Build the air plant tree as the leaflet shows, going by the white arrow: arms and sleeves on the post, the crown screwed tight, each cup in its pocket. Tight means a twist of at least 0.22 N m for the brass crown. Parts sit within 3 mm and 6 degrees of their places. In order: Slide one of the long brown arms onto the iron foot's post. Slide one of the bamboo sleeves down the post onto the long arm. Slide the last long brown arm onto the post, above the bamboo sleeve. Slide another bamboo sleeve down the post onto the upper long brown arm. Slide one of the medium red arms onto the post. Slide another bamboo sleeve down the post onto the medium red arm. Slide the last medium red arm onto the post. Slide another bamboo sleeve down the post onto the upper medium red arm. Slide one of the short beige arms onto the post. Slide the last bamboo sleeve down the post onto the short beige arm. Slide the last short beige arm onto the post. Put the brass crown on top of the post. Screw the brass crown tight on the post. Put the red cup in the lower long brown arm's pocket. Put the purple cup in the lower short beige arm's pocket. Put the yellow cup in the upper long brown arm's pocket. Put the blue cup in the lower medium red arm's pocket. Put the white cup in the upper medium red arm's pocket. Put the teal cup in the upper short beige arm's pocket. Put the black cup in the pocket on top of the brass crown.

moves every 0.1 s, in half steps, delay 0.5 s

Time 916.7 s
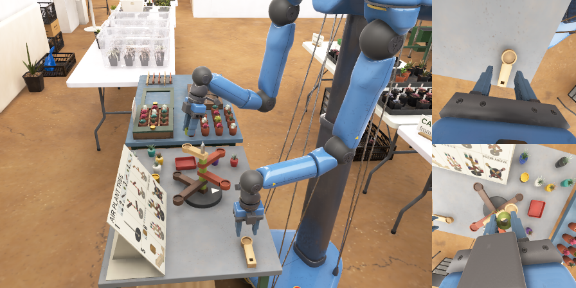C532 R477672546477596487448500586030e554653583 L532727464500600502599500514048e605652489

hold
hold
hold
R512500492
R520502484
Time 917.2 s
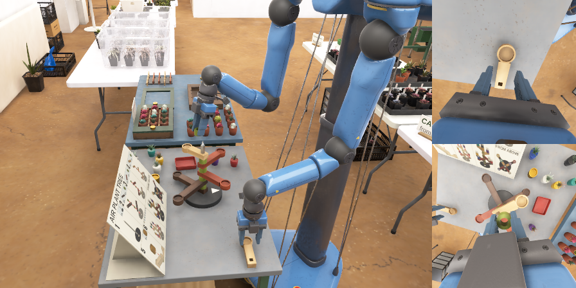C532 R485670542479597486444500583030e558653584 L534733462500600500599500511048e606652489

R523514481
R520526481
R513528491
R504524499497500500500
R500524500
R500524500
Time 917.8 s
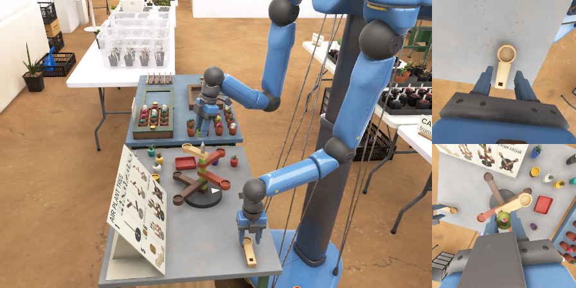C532 R488671539479597486444499583030e560653585 L534733462500600500599500511048e606652489

R500524500
R500526500
R501534501
R503540500
R501536499
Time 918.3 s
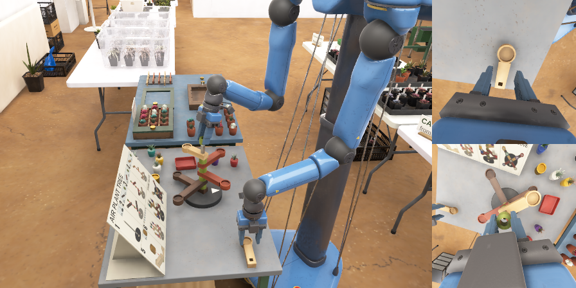C532 R490678538479597485444501583030e563653587 L534733462500600500599500511048e606652489

R501524499
R503510500
R501502501
hold
hold
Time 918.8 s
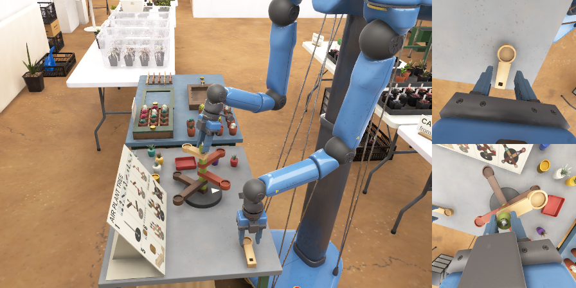C532 R490687538478596485444500583030e566653589 L534733462500600500599500511048e606652489

R503500500500500500515 L500512500
L500528500
L500542500
L501550499
R500498500 L501540499
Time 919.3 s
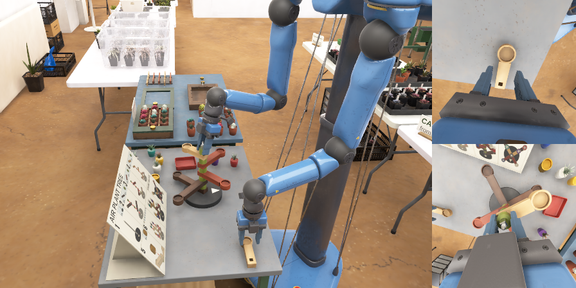C532 R490689538479596485444501583030e567653590 L534733462500600500599500511048e606652489

L500526500
L501512501
hold
hold
L500500500500500500469
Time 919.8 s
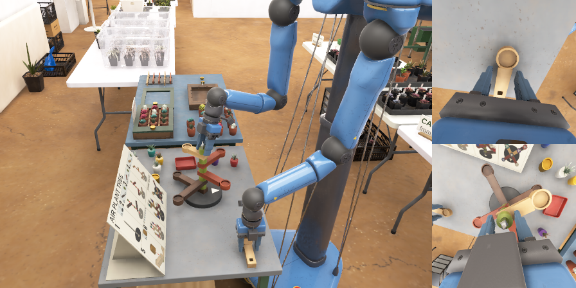C532 R490690538479596485444501583045e567653590 L534743462500600500599500511048e602652488

L500500500
hold
hold
hold
hold
hold
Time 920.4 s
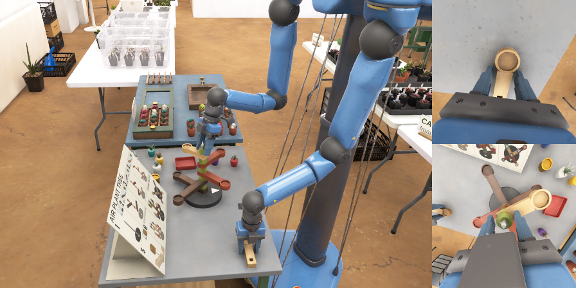C532 R490689538479596485444501583045e567653590 L534745462500600500599500511048e601652487

hold
R501488501 L500488500
R506472503 L500474500
R510454507 L499454501500504500500
R508440512500502500500 L496438507500510500500
R491434520500516503500 L484432518500530500500
R465440527497528506500 L474436527500552500500
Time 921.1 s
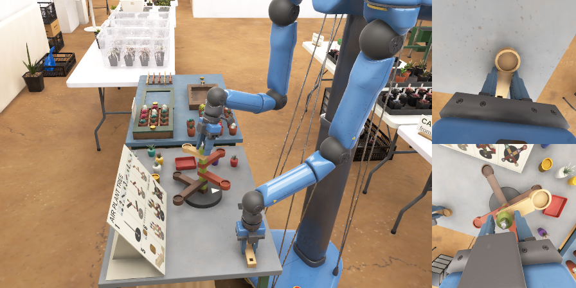C532 R490689538479596485444501583045e567653590 L534745462500600500599500511029e601652487

R438466536497534508500 L468446533500564500500
R414496545497534508500 L465456536501566499500
R406522552497524508500 L463462537501566499500
R409536555497514508500 L463464537500566500500
R415544558498510510500 L465464539500566500500
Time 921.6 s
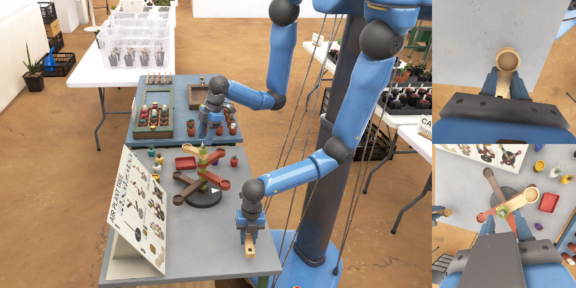C532 R491676541477596486448500585045e565653588 L532732463500600500600500500029e605652489

R417548561498506510500 L465464541500564500500
R420550561498506510500 L463462543500564500500
R424552566498508513500 L462460544500566500500
R431550567497510514500 L458458545500564500500
R444548566498512516500 L457458548501564499500
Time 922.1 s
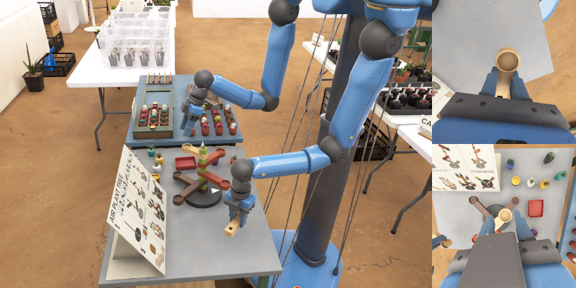C532 R466677555466593489471501596045e556653585 L522719474500600500577500436029e599651490

R462544550498510513500 L457458551501564499500
R476540533500506508500 L457456551501562501500
R488532517501504504500 L457454554501562501500
R498522504 L456452555500562500500
R501510499 L456452555500562500500
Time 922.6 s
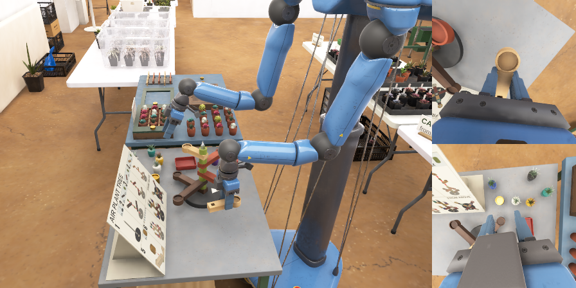C532 R447690571457590489478501598045e550652586 L512709485500600499531500405029e592650491

L459454555500562500500
L460458554500562500500
L463460554500564500500
L466460554501564501500
L470462553501564501500
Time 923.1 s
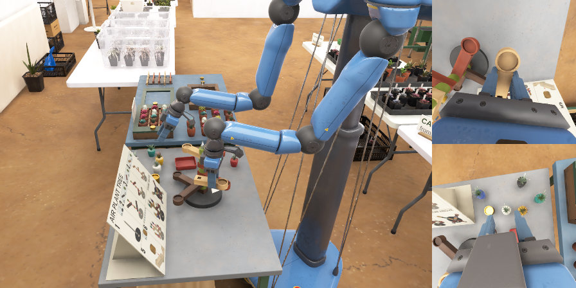C532 R441699579451587492484500599045e549652587 L500697499500600500471500404029e579645495

L473466550500564500500
L476468550500566500500
L479470547500566500500
L482474548501566501500
L484476548501566501500
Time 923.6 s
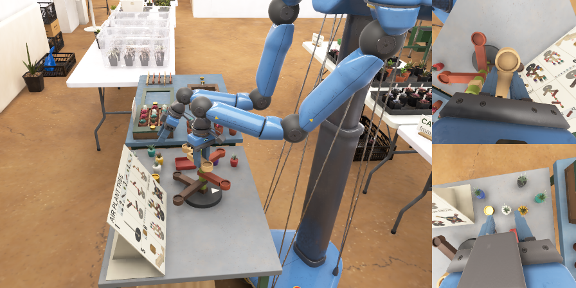C532 R441700579451587492484500599045e550652587 L489685515500600500421500438029e567638501

L486476546500566500500
L486476543500562500500
L486478541500558500500
L489482535501548501500
L492486527501536501500
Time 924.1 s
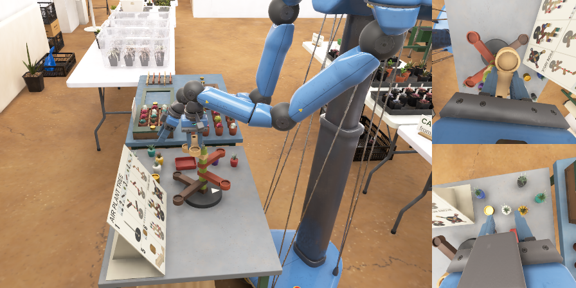C532 R441700579451587492484500599045e550652587 L482677530500600500400500503029e558630509

L497490517500526500500
L498494510500516500500
L498496504
hold
L500498500500500500500
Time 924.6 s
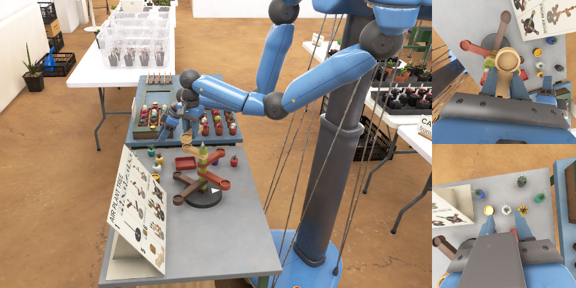C532 R441700579451587492484500599045e550652587 L478671540500600500414500551029e553625514

hold
hold
L505500487
L508500476
L514502465
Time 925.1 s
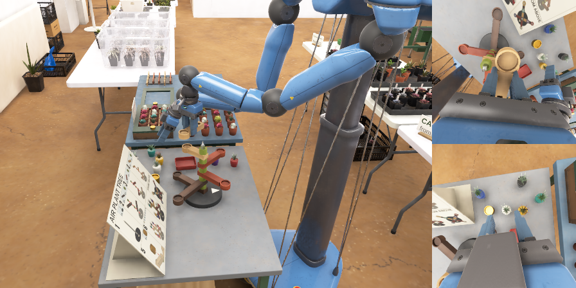C532 R441700579451587492484500599045e550652587 L477670542500600501422500562029e552623516

L517502457
L516504452499500499500
L516510455
L509522469
L506530486
L503528494
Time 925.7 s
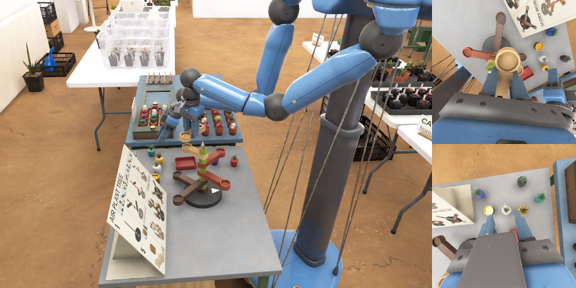C532 R441700579451587492484500599045e550652587 L480670537500600501421499562029e554626513

L501524499
L500522500
L500520500
L500522500
L500524500
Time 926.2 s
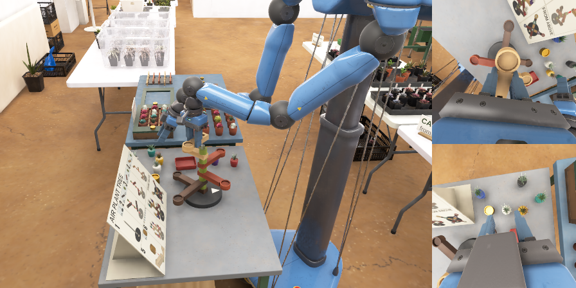C532 R441700579451587492484500599045e550652587 L482676528501600500422501562029e558631508

L501520501
L501516501
hold
L500502500
hold
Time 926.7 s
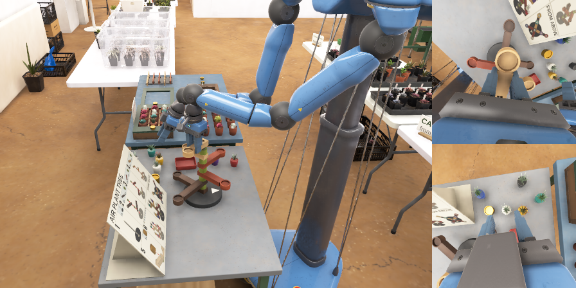C532 R441700579451587492484500599045e550652587 L482682528501600500422501562029e559631508

hold
hold
L501500501500500500513
hold
hold
hold
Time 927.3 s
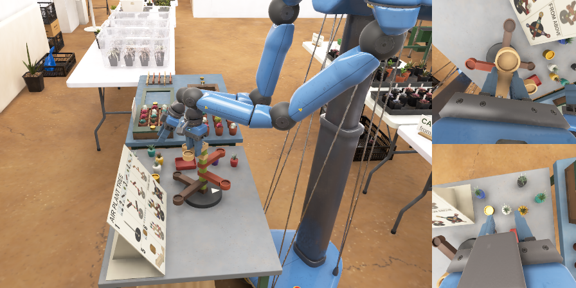C532 R441700579451587492484500599045e550652587 L482685528501600500422500562029e559631508

hold
L500500500
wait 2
R499500493500492497516 L500484497
R498500486502482493500 L501468499
R494498476505468485500 L500448500
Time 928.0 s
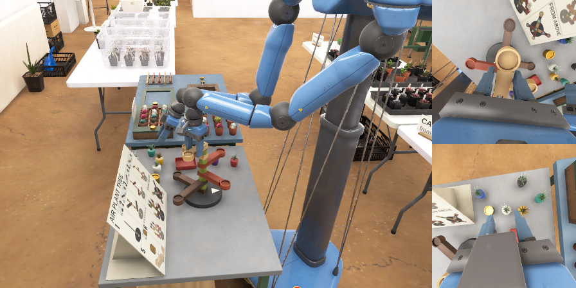C532 R441700579451587492484500599045e550652587 L482685528501600500422501562042e559632508

R493498463508456476500 L497432494
R490498457512446472500 L490434471
R490498454516440471500 L483448447
R489496456521440472500 L477464423
R489496459522442477500 L475476409
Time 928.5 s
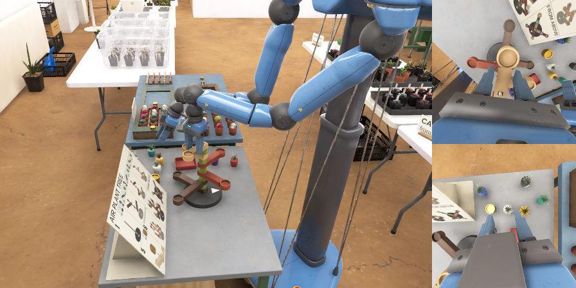C532 R440700575458590487470500595060e545651586 L483678528500600500422500562042e559631508

R490494463520446481500 L478492419
R491494470520454484500 L485506443
R494496479516468491500 L494516473
R496496490510482496500 L499516493
R500498497504492499500 L501510501
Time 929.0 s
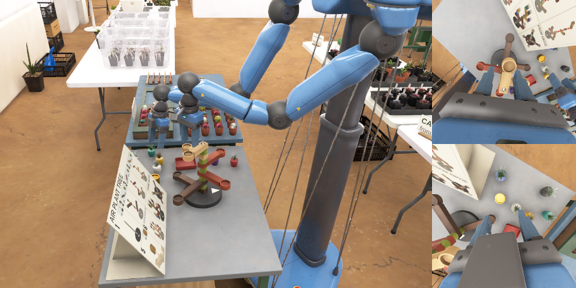C532 R438700565487598487429499570061e527645583 L478666515500600500422500562042e555629504

hold
hold
hold
L500502500
R500506500e499506501 L500508500e503508500
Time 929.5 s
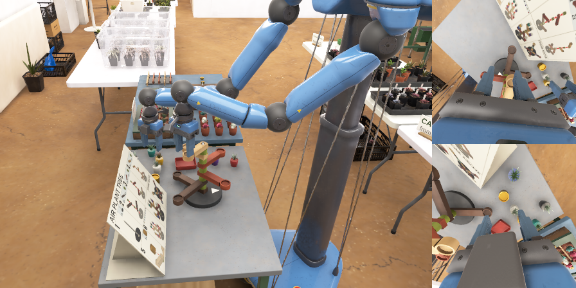C532 R436699559500600500410500543061e514638576 L475668504501600500422500562042e553627498

R500520500e499518501 L501520501e503522500
R500534500e499532501 L501532501e501536499
R500544500e499540501 L500544500e501542499
R500550500e499540501 L500550500e503544500
R500546500e499540501 L500546500e503542500
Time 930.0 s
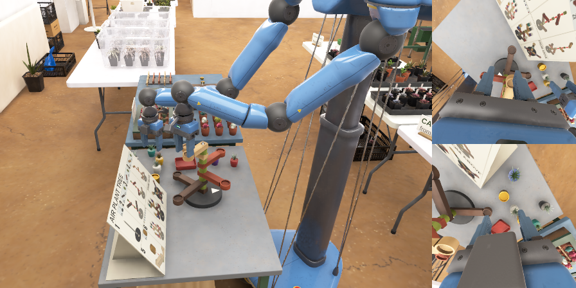C532 R436700558499600500410500543061e514638576 L475669504501600500422500562042e553628498

R500542500e499540501 L500542500e501542499
R500540500e499540501 L500540500e501542499
R501538501e500540500 L501538499e501542499
R501536501e500540500 L500536500e501542499
R500538500e500540500 L500538500e500542500
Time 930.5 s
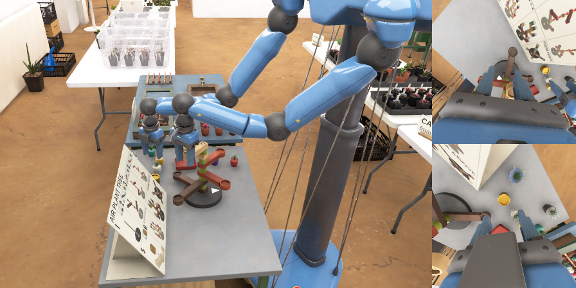C532 R436712558500600500410500543061e514648576 L476681504501600500422500562042e553639498

R500540500e500540500 L500540500e500542500
R500540500e500540500 L500540500e501542499
R501536499e500540500 L501536501e500542500
R501524499e500538500 L501526501e500538500
R500510500e500522500 Le500522500
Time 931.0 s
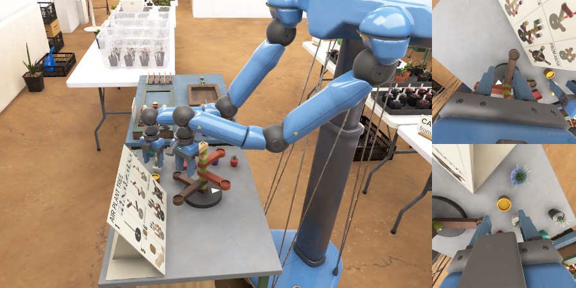C532 R436723559499600500410500543061e514660576 L475692504500600500422500562042e553650498

hold
hold
hold
hold
hold
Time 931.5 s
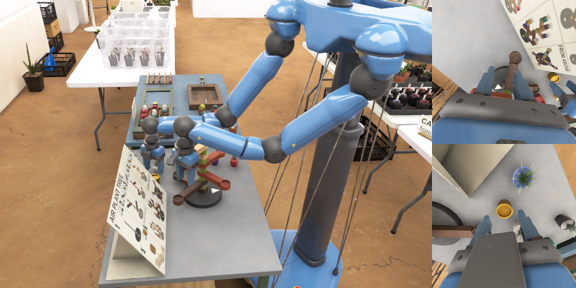C532 R436731558499600500410500543061e514669576 L476701504501600500422500562042e553659498

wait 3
R501508501499500499500
R501520501
R500534500 L500500500
R500546500
R500546500
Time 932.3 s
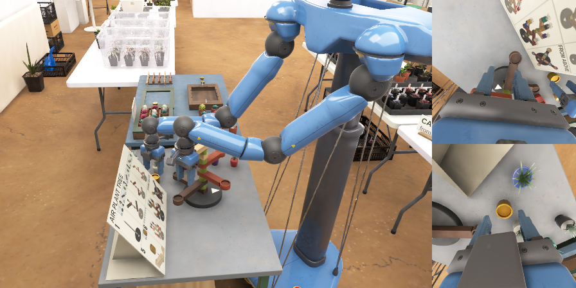C532 R436731558499600500410500543061e514669576 L476700504501600500422500562042e553659498

R500538500
R500526500
R501516499
hold
R500502500
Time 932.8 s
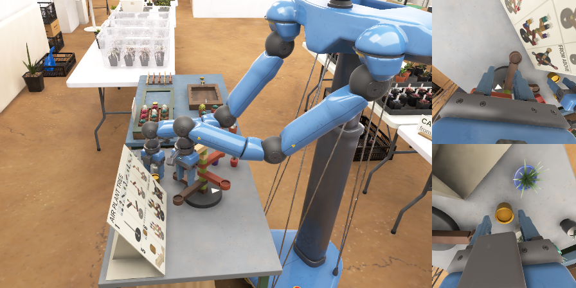C532 R436738559500600499410501543061e513669576 L476700504501600500422500562042e553659498

R501500501500498500469
hold
hold
hold
hold
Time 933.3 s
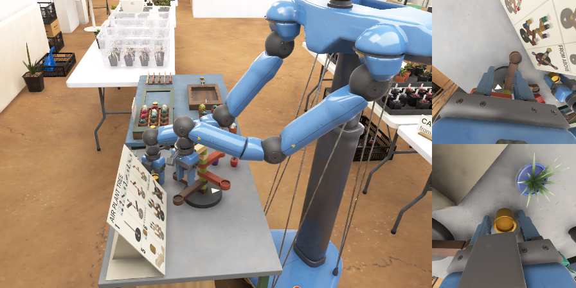C532 R436745558500600499410500543061e512668576 L476701504501600500422500562042e553659498

hold
hold
hold
hold
hold
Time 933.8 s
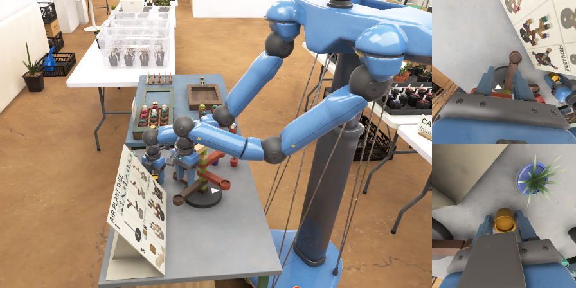C532 R436745559500600499409500543043e512668576 L476701504501600500422500562042e553659498

R500488500 L506504492497498503515
R500472500 L513508482491492508500
R499446499 L527516464483484514500
R500422500 L544522450477478516500
R501402501 L567528451477478516500
R501392501 L585530464480484514500
R500394500 L595530482487492507500
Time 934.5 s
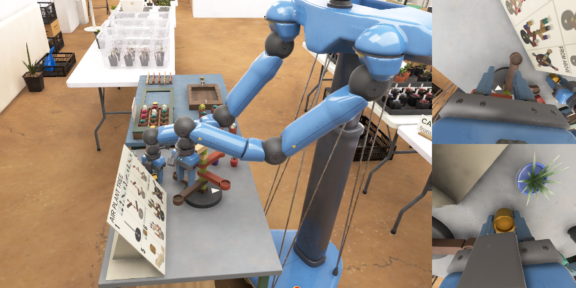C532 R436742559500600499410501543043e512668576 L477702502498600497420500560042e556662498

R500408500 L600528499496500501500
R500434500 L603528510499508499500
R500460500 L603528516499512499500
R500480500 L599530517496520501500
L591530518491528505500
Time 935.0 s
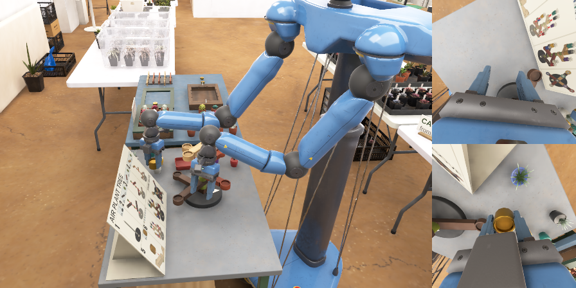C532 R436720559500600499410500543043e514669576 L493708493488597479412499547057e573674497

R500496500 L580528518487534509500
L567526516484538512500
L551530513487532512500
L532532508493522510500
L517528503
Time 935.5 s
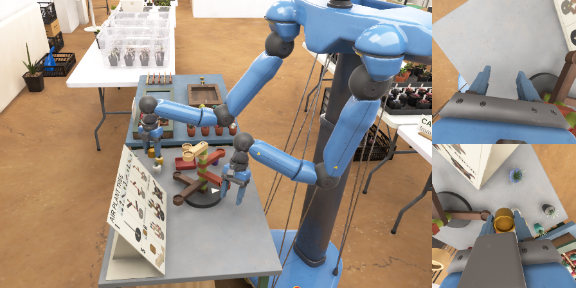C532 R435707559500600499410501543043e511668576 L523717497482595476420499560057e608685495

L506520500499502501500
L501510501
hold
L500500500
hold
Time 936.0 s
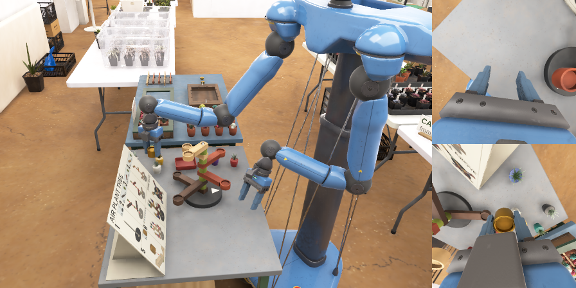C532 R436707559500600499410500543043e511667576 L535724499467591474437500577057e628684489

hold
hold
B498499498
B492495492
B484489484
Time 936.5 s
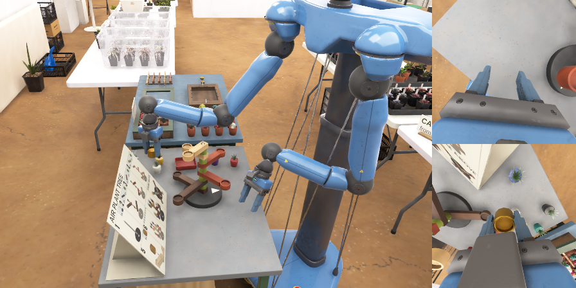C532 R435707559500600499410501543043e511667576 L535726500467590473437500577057e629684489

B476484475
B468481468
B462477463
B459475459
B457474456
B456474455
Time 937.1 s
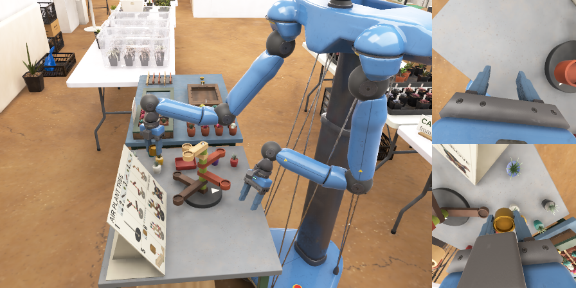C532 R438708569500600500411500546043e516667587 L535727506466591475440499580057e630684495

B458475456
B461476459
B465479464
B471482471
B479487478
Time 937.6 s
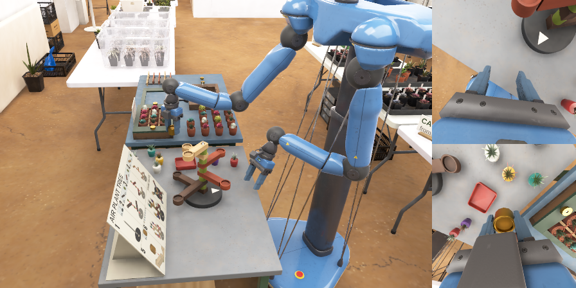C532 R454707612500600499418501557043e532667616 L542726537463590479451500587057e633684510

B488492487
B495497495
hold
R499498496501500499500
hold
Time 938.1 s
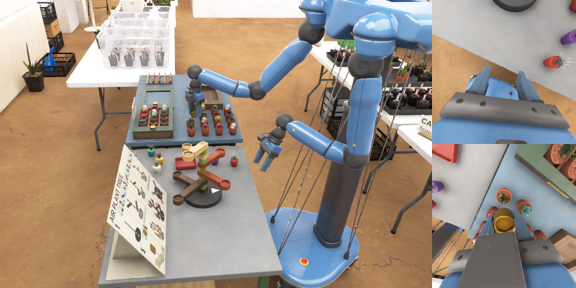C532 R478707655500600499427501569043e555668646 L554726567460590484464500593057e640684527

R501496501
hold
hold
hold
R499498496
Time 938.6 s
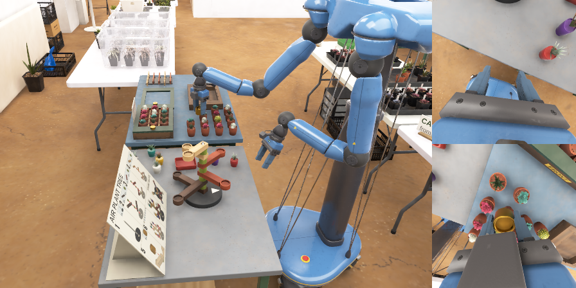C532 R482707660500600500429501570043e559667651 L556726571460591486466500594057e641684530

R499496487500492500500
R499492476500482500500
R497488453500468500500
R496486432500454500500
R494484415500444500500
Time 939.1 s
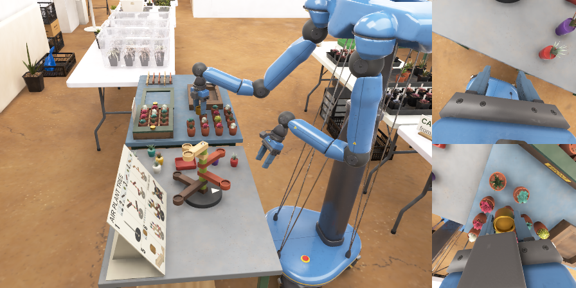C532 R482707660500600499429501570043e559667651 L556726571460590486466500594057e641684530

R493484408499438501500
R493484408499438501500
R494482409500438500500
R494482409500438500500
R493482408500438500500
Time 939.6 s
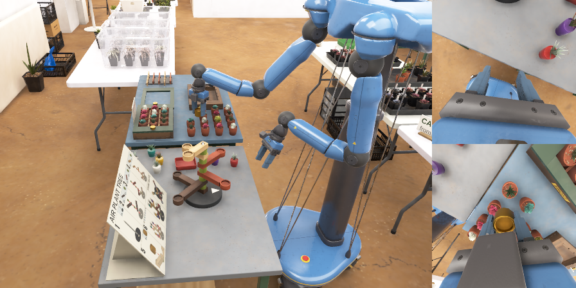C532 R481706650501600500414501552043e558667647 L556726572460590486466500594057e641684530

R494482406499438501500
R494482406499438501500
R494480406500438500500
R496478405500438500500
R497474404499440501500
